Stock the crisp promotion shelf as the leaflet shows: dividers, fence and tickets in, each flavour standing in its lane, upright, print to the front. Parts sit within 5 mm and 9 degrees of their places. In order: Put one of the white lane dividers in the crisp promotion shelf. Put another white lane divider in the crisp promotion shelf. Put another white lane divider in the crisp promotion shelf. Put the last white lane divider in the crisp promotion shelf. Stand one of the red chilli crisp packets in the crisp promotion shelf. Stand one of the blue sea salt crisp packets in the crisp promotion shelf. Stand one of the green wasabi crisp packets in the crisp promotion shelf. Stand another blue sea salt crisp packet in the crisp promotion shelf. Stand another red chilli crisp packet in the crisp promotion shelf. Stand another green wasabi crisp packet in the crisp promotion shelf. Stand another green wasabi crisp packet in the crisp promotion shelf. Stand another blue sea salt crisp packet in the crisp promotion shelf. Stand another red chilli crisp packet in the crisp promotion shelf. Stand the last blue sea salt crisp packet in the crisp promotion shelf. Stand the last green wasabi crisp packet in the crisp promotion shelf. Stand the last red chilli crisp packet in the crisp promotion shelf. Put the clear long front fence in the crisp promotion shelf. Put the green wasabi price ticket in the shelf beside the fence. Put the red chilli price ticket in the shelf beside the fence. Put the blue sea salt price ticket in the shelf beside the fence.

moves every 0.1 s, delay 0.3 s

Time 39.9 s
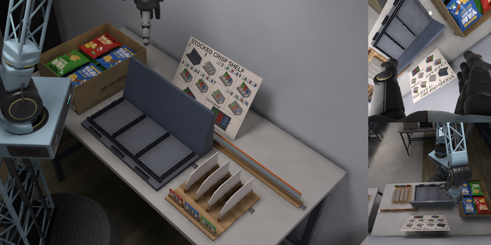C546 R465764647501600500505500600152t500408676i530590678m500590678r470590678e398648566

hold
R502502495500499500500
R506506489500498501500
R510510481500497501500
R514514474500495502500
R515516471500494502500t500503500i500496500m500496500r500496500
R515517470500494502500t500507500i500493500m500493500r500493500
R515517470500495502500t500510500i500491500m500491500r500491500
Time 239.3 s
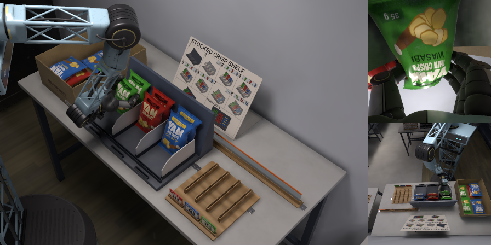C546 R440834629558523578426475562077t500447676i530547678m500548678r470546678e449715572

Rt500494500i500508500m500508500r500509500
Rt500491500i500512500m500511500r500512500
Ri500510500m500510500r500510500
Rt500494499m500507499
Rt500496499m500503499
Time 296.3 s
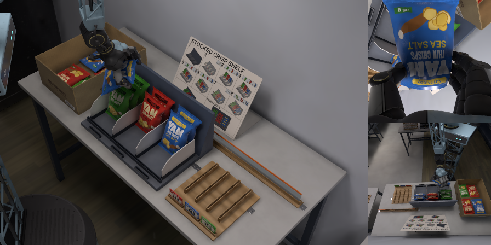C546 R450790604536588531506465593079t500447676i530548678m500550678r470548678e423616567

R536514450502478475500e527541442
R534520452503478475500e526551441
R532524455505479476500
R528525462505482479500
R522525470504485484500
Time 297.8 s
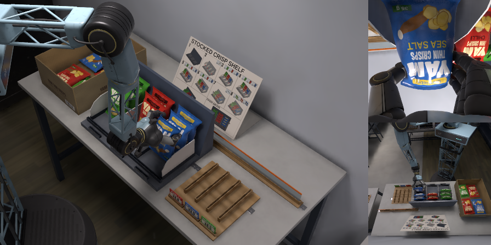C546 R485827564554551567428486568079t500447676i530548678m500549678r470548678e449677514

hold
hold
hold
hold
hold
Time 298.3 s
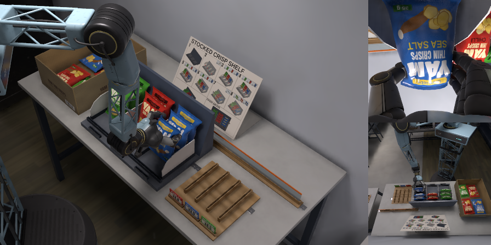C546 R485828564554551567428486568079t500447676i530548678m500549678r470548678e450678514

hold
R503506503499500502500
R506512506498500503500
R506514508498500503500e502508505
R504514506498500503500e502509505
R502509502
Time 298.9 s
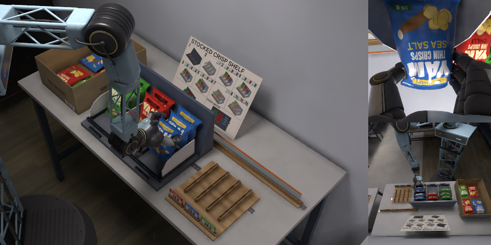C546 R486830565553553567428486568079t500447676i530548678m500549678r470548678e450679515

Ri500499500
R500500500t500498500i500502500m500502500r500503500
Rt500494500i500507500m500507500r500508500
Rt500492500i500511500m500510500r500511500
Rt500493500i500510500
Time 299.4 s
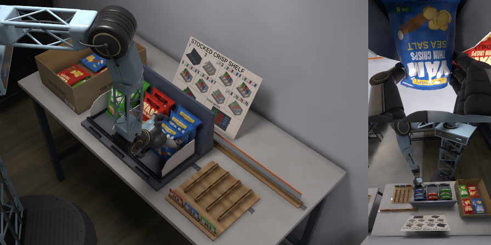C546 R488835567551555566429485568079t500447676i530548678m500549678r470548678e451682518

Rt500494500
Ri500502500
Rt500499500
Ri500501500m500501500r500501500
R499497500t500498500i500503500m500503500r500503500
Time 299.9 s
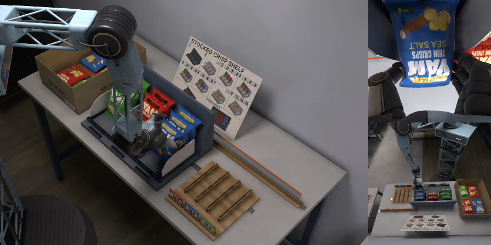C546 R488835567551556566429485568097t500439676i530560678m500559678r470559678e451682518

R499495499t500499500i500501500m500502500r500502500
R500496499t500496500i500504500m500505500r500505500
R499498499t500499500i500501500m500501500r500501500
R499498499t500496500i500504500m500504500r500504500
R499497499t500499500i500501500m500501500r500501500
R499497499t500495500i500504500m500504500r500504500
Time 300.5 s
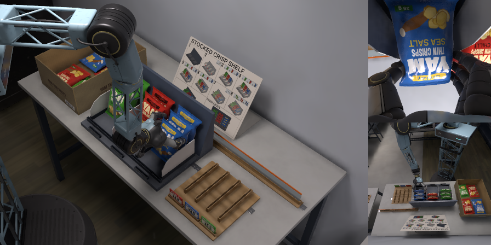C546 R488834567551556565429485568102t500436676i530562678m500562678r470562678e451681518

Rt500499500i500501500m500501500r500501500
Rt500495500i500504500m500504500r500504500
Rt500493500i500507500m500507500r500506500
R499499499t500490500i500510500m500510500r500510500
Rt500491500
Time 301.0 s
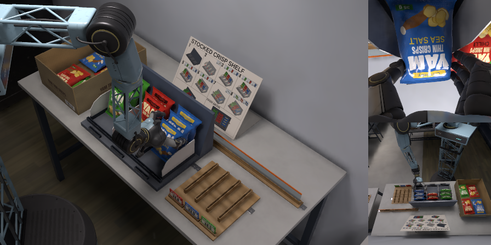C546 R487833566551556565429485568110t500432676i530566679m500566679r470566678e451679517

R500500500
hold
Rt500499500
hold
hold
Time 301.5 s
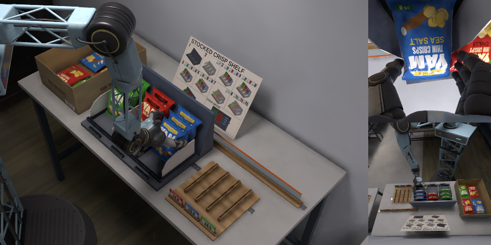C546 R487832566551556566429485568130t500422676i530575679m500575679r470575678e450679517

hold
hold
hold
hold
hold
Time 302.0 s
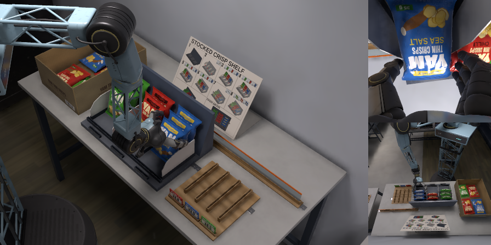C546 R487833566551556566429485568131t500421676i530575679m500576679r470576678e450679517

hold
hold
hold
R496493495
R491486489
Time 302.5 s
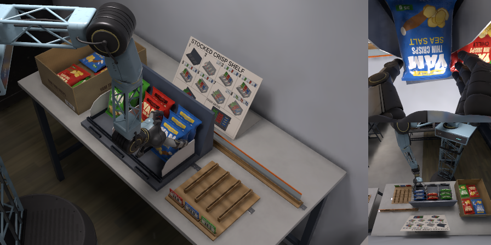C546 R487833566551556566429485568131t500421676i530575679m500576679r470576678e450679517

R486479484
R483476483
R480477493499500501500
R478480507497499502500t500503500r500499500
R473479523495499504500t500506500i500496500m500496500r500496500
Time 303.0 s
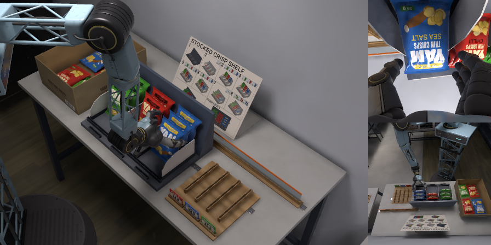C546 R484827562551556565429485569131t500421676i530575679m500576679r470576678e449674515

R467478534493499505500t500509500i500493500m500493500r500492500
R464479543491499506500t500511500i500490500m500490500r500490500
R466481549491499507500i500490500m500490500r500491500
R469485552491499507500t500506500i500496500m500497500r500496500e490467559
R471489552491499507500i500497500m500497500r500497500e488472559
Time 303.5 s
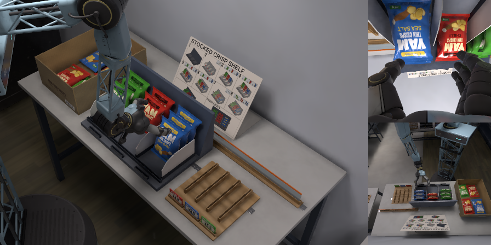C546 R470815568548563561429487569123t500426676i530572679m500572679r470572678e447657523

R474492551491498507500t500497501i500499500m500499500e486476554
R476495550491498506500t500496500i500500499m500501500r500500499e483478555
R478497550491499506500t500501500i500499500m500499500r500499500e480481558
R479498550491499506500i500501500m500500499e476482560
R480499549491499506500t500502499i500499500m500501499
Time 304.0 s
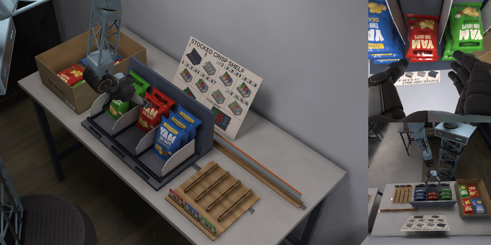C546 R453808595538578550429489570107t500433676i530564679m500564679r470563678e442641554

R480500548492499506500t500501500i500500499m500501500
R481501548492499506500t500503500i500498500m500499500r500498500
R481503548491499506500t500501500i500499500m500499500r500501500
R481504548491499506500t500503500i500498500m500497500r500499500
R481505549492499505500t500501500i500501500m500499500r500501500
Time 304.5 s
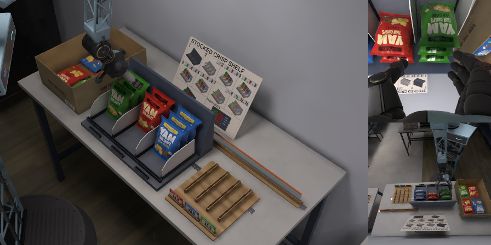C546 R443808620529587539429492570107t500434676i530563678m500564678r470563678e429632586

R481506550492500505500i500501500
R481507550491500506500i500501500
R481508552491499506500
R482509553492499505500
R483511555492499505500
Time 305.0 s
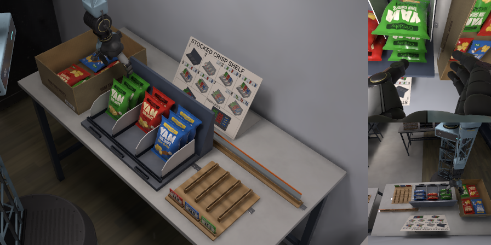C546 R431810649518595524429495570104t500436676i530562678m500563678r470562678e410631615

R483513556492499506500
R486514554492499505500e471531536
R489514549494499504500e475532531
R492511536496500503500
R495507522498500502500
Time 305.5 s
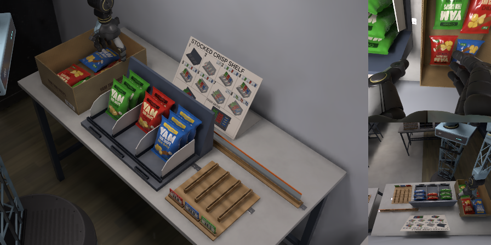C546 R421816679506599509428498569104t500436676i530563678m500563678r470563678e391641638

R499503511499500501500
R500501505
hold
hold
hold
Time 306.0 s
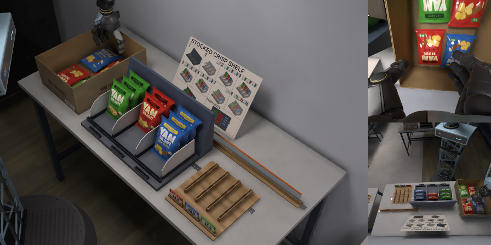C546 R417821697500600501428500569104t500436676i530563678m500563678r470563678e383653648

hold
hold
R503508502500499500500
R506518506499499499500
R511532511498498499500
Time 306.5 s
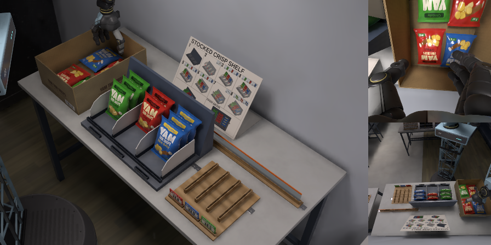C546 R417821697500600501428500569104t500436676i530563678m500563678r470563678e383653648

R514542516497498499500
R516548516497498498500
R516548516498497498500
R511540510e500548506
R506531504500499499500e498535504
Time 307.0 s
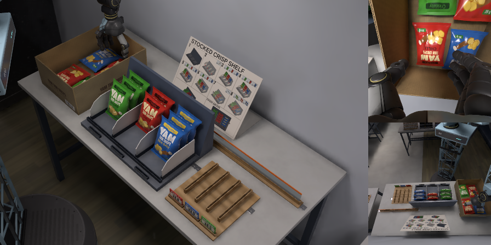C546 R421834702501600497426503567104t500436676i530563678m500563678r470563678e384669652

R501523501
R500518499
R500510499
R501502499t500501500i500499500m500499500r500499500
R504500496t500503500i500498500m500498500
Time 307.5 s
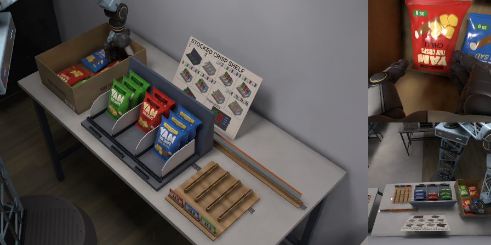C546 R426854706503600494424506565104t500436676i530563678m500563678r470563678e384692655

R507500493t500501500m500499500
R505500495t500502500m500499500
Rt500498500i500501500m500501500
R500498500502500502500
R500497500503500504500t500497500i500502500m500502500r500502500
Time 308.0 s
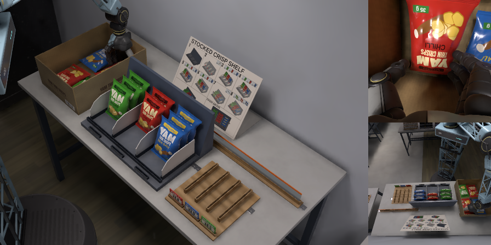C546 R428857705503600495424506565102t500437676i530562678m500562678r470562678e386694655

R501496499504500505500
R500496500504500504500
R499497500t500496500i500503500m500503500r500503500
R498499500t500498500i500501500m500501500r500501500
R499501500499500499500t500496500i500504500m500504500r500504500
